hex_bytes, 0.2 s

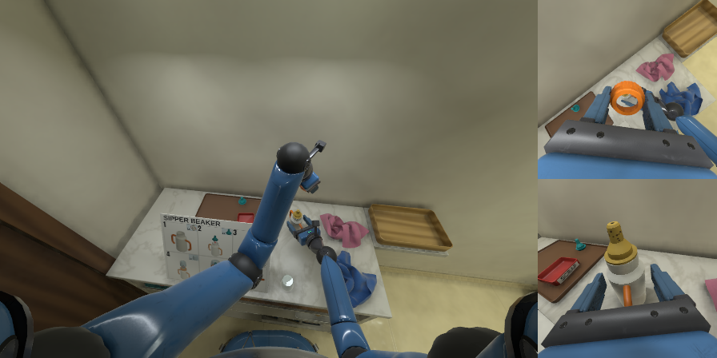R 134 789 476, -37 32 87, 92 0 39, 78. L 129 467 431, 33 84 44, 58 18 -79, 55. Base. Camera 858, 0 72 69, 100 0 0

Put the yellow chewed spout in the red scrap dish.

9498017768227617EB2BC800800800800800800863800800800
